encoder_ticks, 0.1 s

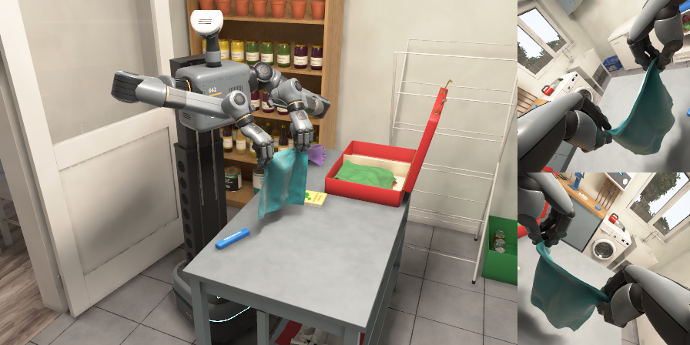R joints 98 85 -99 143 57 -57 79, 492 -121 1103, -1 -1 -100, 98 22 -1, 0, tips 17 45 121, 25 58 125, 6 57 124, -13 52 121. L joints 42 47 -41 135 40 -95 58, 492 58 1101, 0 -1 -100, -96 28 0, 0, tips 17 -40 124, 24 -56 125, 6 -51 125, -13 -47 121. Torso joints 722. Base. Camera 1565 -1035 1748, -69 58 -44, 65 76 -2
3158,3015,922,3670,2691,1399,2944,0,17,45,121,25,58,125,6,57,124,-13,52,121,2527,2578,1580,3589,2498,970,2705,0,17,-40,124,24,-56,125,6,-51,125,-13,-47,121,722,0,0,2048

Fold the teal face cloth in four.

3162,3016,922,3671,2695,1398,2943,0,20,65,110,24,41,118,6,49,120,-13,53,121,2529,2579,1582,3591,2501,968,2705,0,21,-72,108,22,-38,116,6,-41,119,-13,-48,121,696,0,0,2048
